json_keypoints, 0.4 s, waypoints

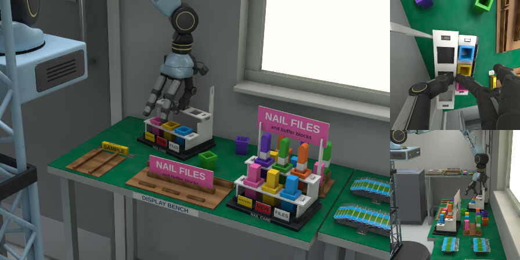R 708 -2 903, -6 1 -100, -98 17 6, 0, tips 0 -14 175, 30 94 176, 0 9 177, -30 106 172. Camera -756 -957 1605, 78 48 -41, 53 -85 2
{"arm": {"points": [714.6, -2.8, 1023.1, 717.5, -3.7, 902.7, 697.8, -0.2, 903.9], "thumb": [0.0, -14.0, 174.9], "index": [30.3, 94.4, 176.0], "middle": [0.0, 9.3, 177.3], "ring": [-30.3, 105.9, 171.7]}}

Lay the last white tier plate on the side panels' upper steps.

{"arm": {"points": [713.4, -2.6, 1009.0, 716.4, -3.5, 888.6, 696.8, -0.1, 889.8], "thumb": [0.0, -2.2, 170.0], "index": [30.3, 94.0, 176.2], "middle": [0.0, -10.0, 167.6], "ring": [-30.3, 107.9, 170.7]}}
